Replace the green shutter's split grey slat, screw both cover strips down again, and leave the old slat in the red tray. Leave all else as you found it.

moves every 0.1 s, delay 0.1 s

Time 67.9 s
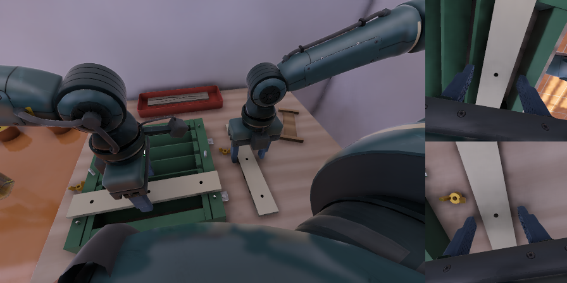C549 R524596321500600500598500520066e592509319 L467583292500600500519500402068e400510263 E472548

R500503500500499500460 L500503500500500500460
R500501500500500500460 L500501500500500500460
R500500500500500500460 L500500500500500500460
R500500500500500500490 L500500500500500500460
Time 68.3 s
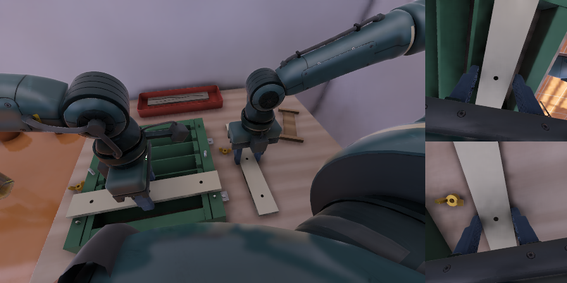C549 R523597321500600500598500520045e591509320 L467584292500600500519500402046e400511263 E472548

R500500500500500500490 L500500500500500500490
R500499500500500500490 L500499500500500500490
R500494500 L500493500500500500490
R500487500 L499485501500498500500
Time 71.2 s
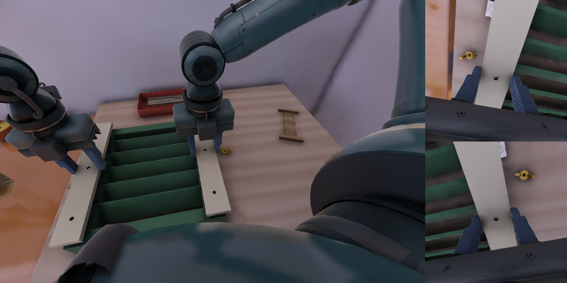C549 R496581316500600500598500520045e563495325 L431581304500600500598500520045e387506246 E472548

R500506500 L500506500
R500506500 L500506500
R500505500 L500505500
R500503500
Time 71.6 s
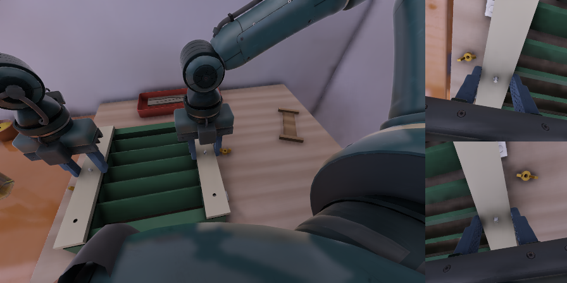C549 R496585316500600500598500520045e562496326 L431584304500600500598500520045e386508247 E472548

hold
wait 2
R500501500500500500515 L500501500500500500515
hold
hold
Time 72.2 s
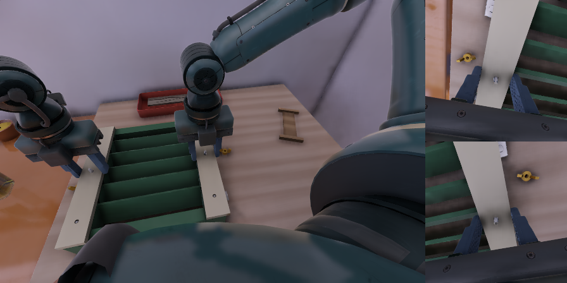C549 R496585316500600500598500520049e562496326 L431585304500600500598500520051e386508247 E472548

hold
R500498500 L500498500
R500492500 L500492500
R501486501500498500500 L499486500500502500500
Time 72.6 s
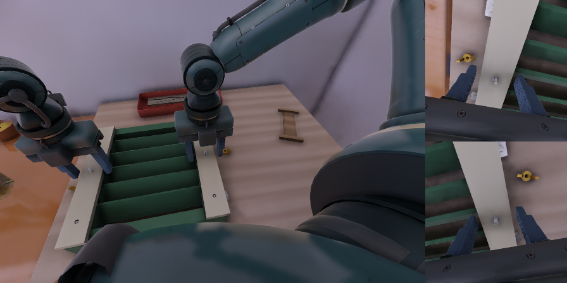C549 R496585316500600500598500520060e562496326 L431584304500600500598500520060e386508247 E472548

R505484504500489500500 L496484499500511500500
R509486508500478500478 L491486498500523500478
R512492513500467500500e522512501 L487493497500533500500
R515498515500460500500e522517502 L485499497500539500500
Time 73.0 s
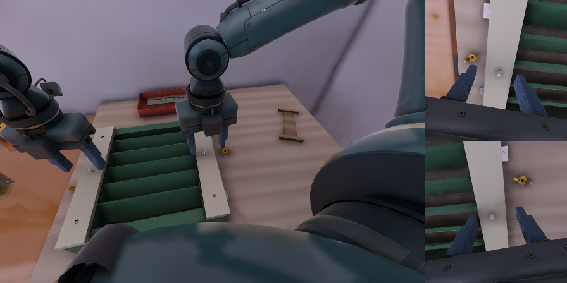C549 R498579318500600500593500536058e567496324 L429578303500600500600500502056e385507244 E472548

R516501516501458499500e521517502 L484501497500542500500
R516502515501457499500 L483501496500543500500
R515502515500458500500 L484503496500542500500
R514503514500462500500 L485504497501538500500e494506491
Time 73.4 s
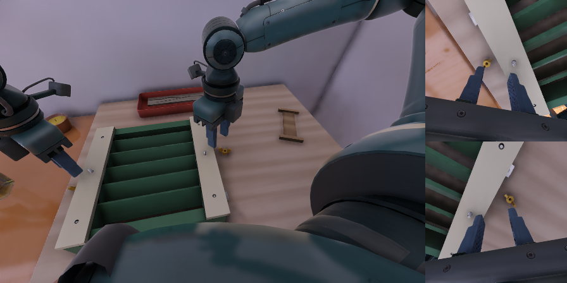C549 R504579324500600500555500584038e576503325 L422578302500600500583499444038e381511240 E472548

R511506510500473499500 L490506498500527500500
R506507505500485499500e503502500 L494507499500515500500
R502505502501494500500e500498499 L498506500500506500500
R500502501501498500500
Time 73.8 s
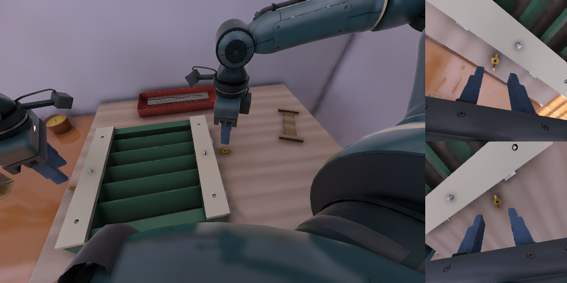C549 R509581329500600500516500599038e581506324 L417581300501600500553500415038e379514237 E472548

hold
hold
R500508500 L500507500
R500516500e495499502 L500516500500498500500
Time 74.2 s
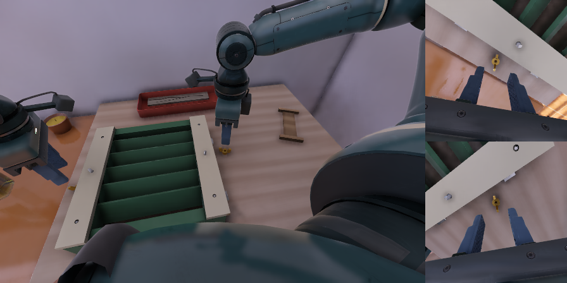C549 R509581329500600500515500599038e581506324 L417581301500600500553500415038e379514237 E472548

R500524501e491498503 L500525500500497500500
R500528501e491501505 L500529501500497500500
R500526501e493505506 L501526500500498500500
R500519500e495508506 L501519500500498500500
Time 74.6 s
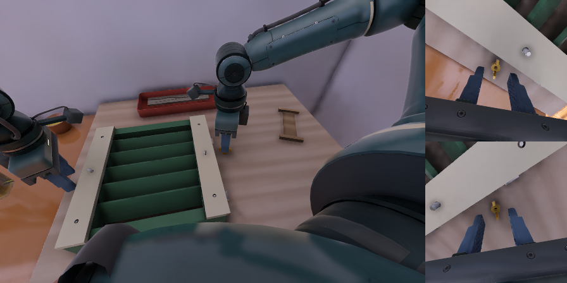C549 R509591329500600500515500599038e578506326 L417591301500600500555500417038e378518239 E472548

R500513500e497506504 L500513500
R500508500500500500462 L500508500500500500462
R500504500 L500504500
hold
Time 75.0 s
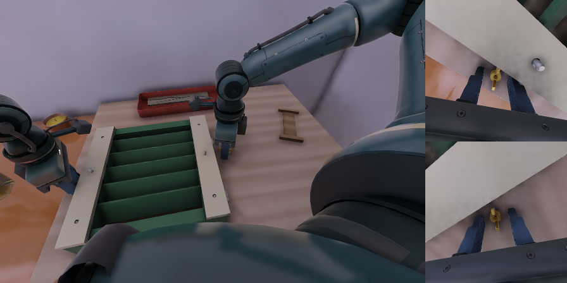C549 R509597329500600500515500599033e576509328 L418597301500600500556499417028e378520240 E472548

hold
hold
hold
R500498500 L500499500
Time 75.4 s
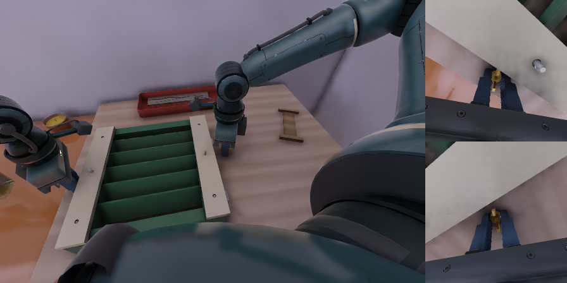C549 R509597329500600500515500599015e576509328 L418597301500600500556500417015e378520241 E472548

R500490500 L500491500
R500480500 L500482500
R499468499 L500471500
R497461497 L502464500
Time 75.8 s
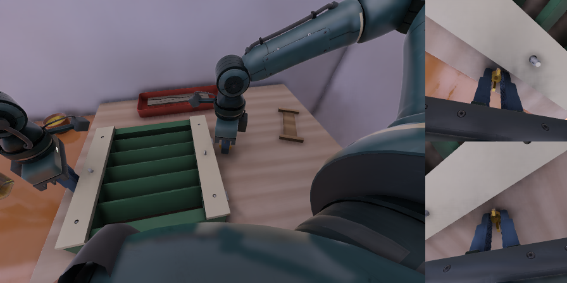C549 R509593329500600500515500599015e577507327 L417594301500600500556500417015e378519240 E472548

R489464489 L509464501
R481474481 L517471503
R475486475 L524483505
R474496474e472489504 L528493505e513490517
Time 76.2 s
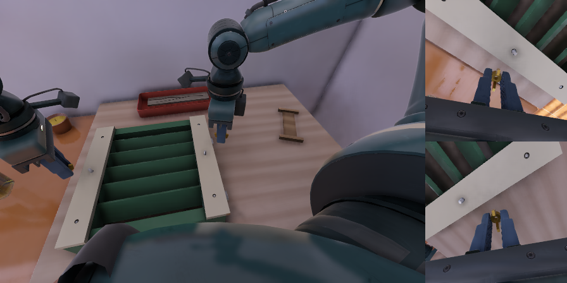C549 R504578325500600500515500599015e575500324 L421579301500600500556500417015e380513240 E472548

R480502480 L523501504
R489505489 L513504502
R495503495 L505504501
hold
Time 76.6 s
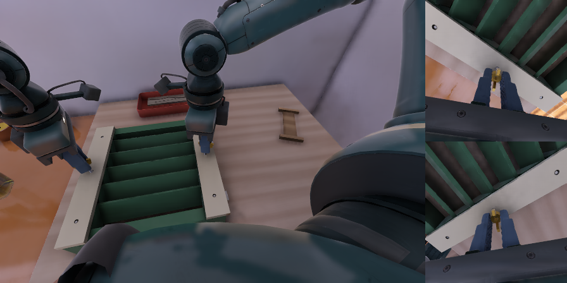C549 R496578316500600500515500599015e565496325 L431578303500600500556500417015e384510246 E472548

hold
hold
R500502501500507501500 L500501500500508500500
R500503500500515501500 L500503500500515500500
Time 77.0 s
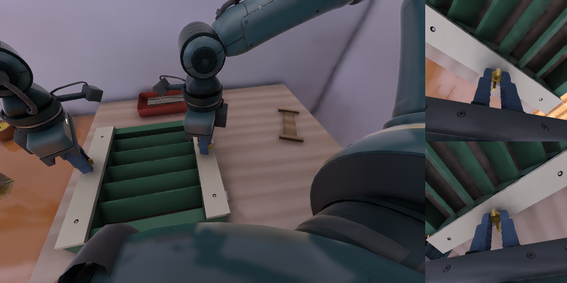C549 R496578316500600500516500599015e565496325 L431578303500600500555500417015e384511246 E472548

R500503500500518500500 L500503500500518500500
R501503500500518500500 L500503500500518500500
R500503500500519500500 L500503500500518500500
R500503500500518500500e498500501 L500503500500518500500
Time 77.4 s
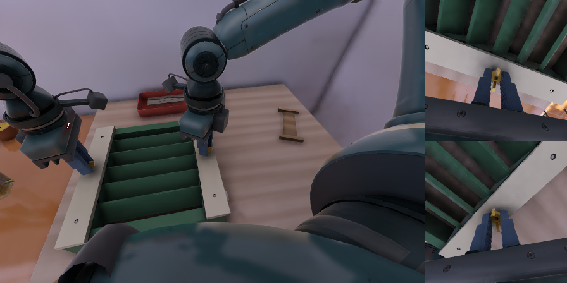C549 R496580316499600500542500591015e564494324 L431580303500600499531499405015e384512246 E472548

R500503500500518500500e501508505 L500503500501519500500
R500504500499518500500 L500503500501518500500
R500503500500516500500e500503502 L500503500500516500500
R500502500500513500500 L500503500500513500500
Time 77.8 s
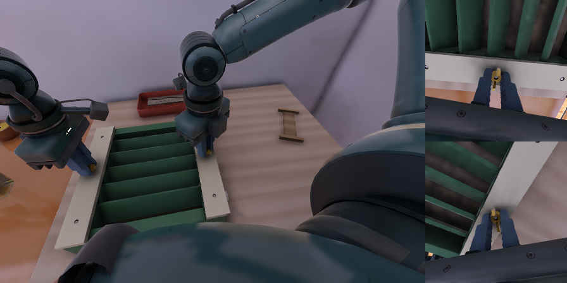C549 R496581316500600500565500576015e564496325 L431581303500600500504500400015e383514246 E472548

R500502500500508500500 L500501500500508500500
hold
hold
R500502500500500500533 L500501500500499500533
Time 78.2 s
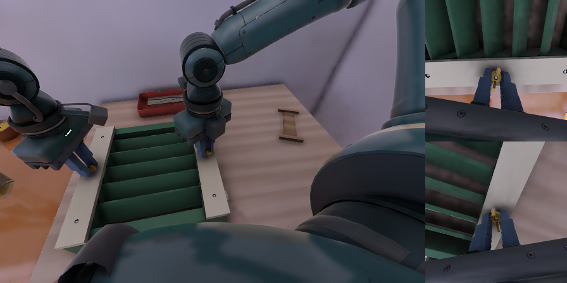C549 R496581316500600500572500569015e564496326 L431581303500600500494500400015e383515247 E472548

hold
L500501500500500500500
hold
hold
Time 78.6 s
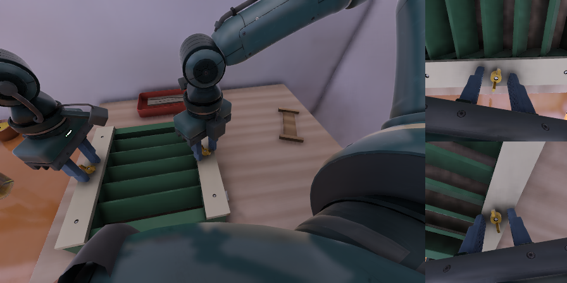C549 R496582316500600500573500569040e563496326 L431582303500600500494500400042e383515246 E472548

hold
R500499502 L502500499
R499498513 L509499491
R499498524 L515498483e501493498
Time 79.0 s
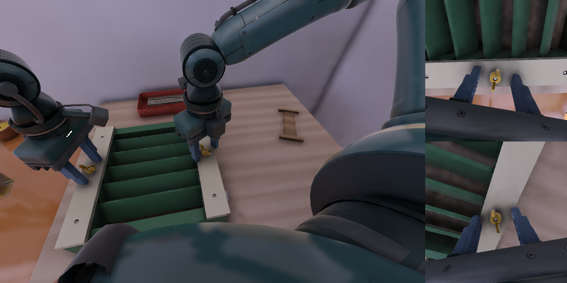C549 R496581318500600500572500569048e564496326 L433582302500600500494500400048e383515246 E472548

R504499524 L513498481
R509500518 L506499481
R514500510 L495500483
R519500502 L487500486
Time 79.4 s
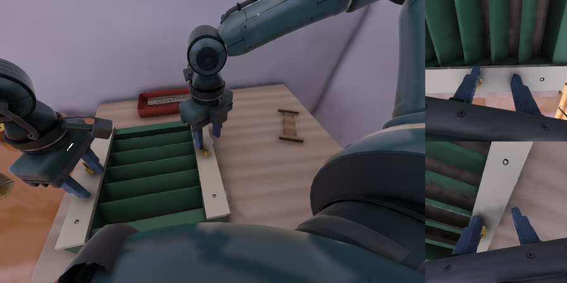C549 R498582326500600500572500569048e567498326 L436581294500600500494500400048e382513244 E472548

R520500492 L480500492
R517500485 L477500499
R510500480 L479501507
R503500479 L484501514
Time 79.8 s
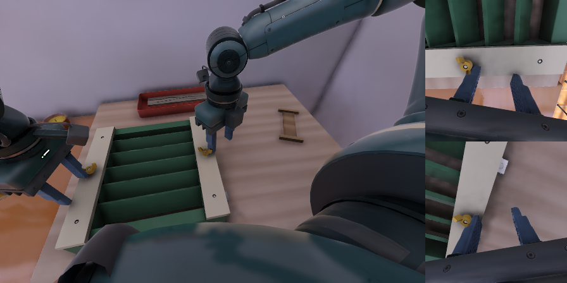C549 R506581321500600500573500569047e576499323 L427581293500600500494500400048e378516237 E472548

R493501484e491497502 L494500517
R485501490e483497505 L504500518
R481501498 L513500514
R479500507 L520500508e511494517
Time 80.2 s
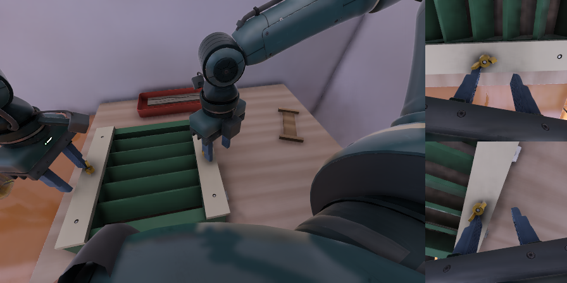C549 R502581316500600500572500569047e571497324 L426581299500600500494500400048e379516240 E472548

R483500515 L523500500
R489499521 L522500493
R498500520 L516500487
R507500516 L506500483
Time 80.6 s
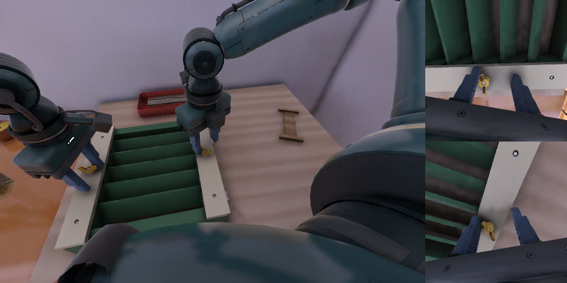C549 R496581323500600500572500569048e565498326 L436581297500600500494500400048e383514245 E472548

R515500510 L496500483
R519500502 L487500485
R520500492 L480500492
R517500485 L477500500
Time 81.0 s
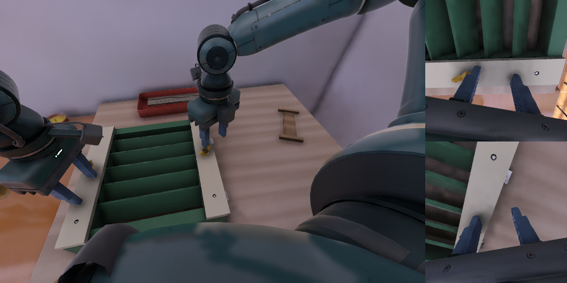C549 R503582325500600500572500569048e573499324 L431581292501600500494500400048e379515239 E472548

R511500480 L479501508
R503501479 L484501513
R493501484e490498503 L494500517
R485500490 L504500517
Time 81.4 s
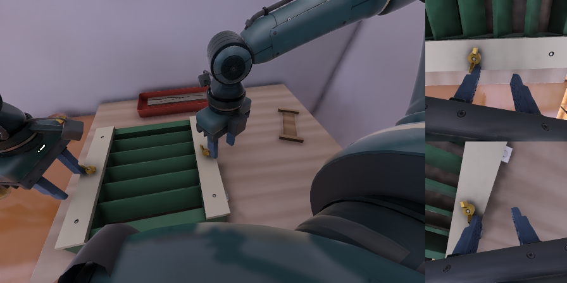C549 R505582317500600501572500569047e575498323 L425582295501600500494500400047e378516237 E472548

R481500499 L513500514e510495517
R480500507 L519500508
R483500515 L522500500
R488500521 L523500493
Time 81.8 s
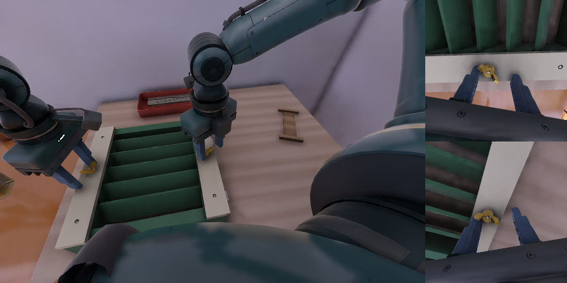C549 R498582318500600500572500569048e567497325 L431582300500600500494500400048e382515244 E472548

R498500520 L516500487
R508500517 L506500483
R515500510 L496500482
R519500502 L487500485
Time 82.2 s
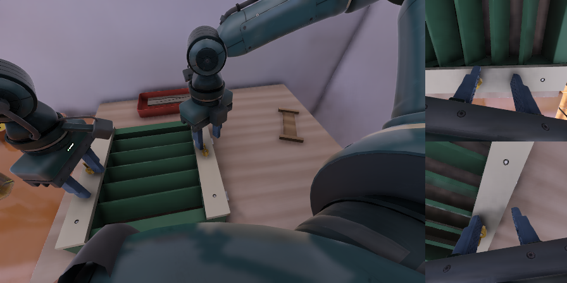C549 R499582326500600500572500569048e569499326 L435582294500600500494500400048e381514243 E472548

R520500492 L480500492
R517500485 L477500500
R511500480 L479501508
R503501479 L484501514e500499500
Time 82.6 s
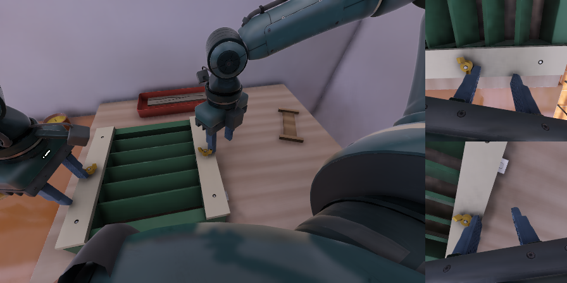C549 R505582322500600500572500569047e575499324 L428582292500600500494500400048e378515237 E472548

R493501484e490497503 L494500517
R485500490e483497505 L504499517
R481500499 L513500514
R480500505 L518500509
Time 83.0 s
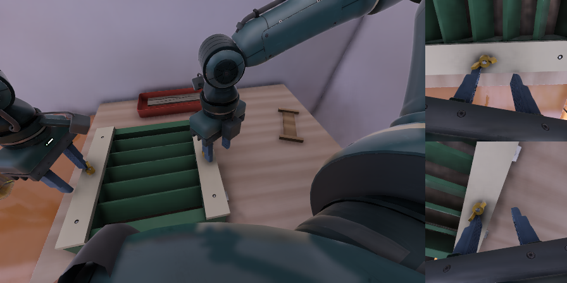C549 R502582316500600500572500569047e571498324 L426582299500600500494500400047e380515240 E472548

R487500505 L513500504
R494500503 L506500501
R499500501
hold
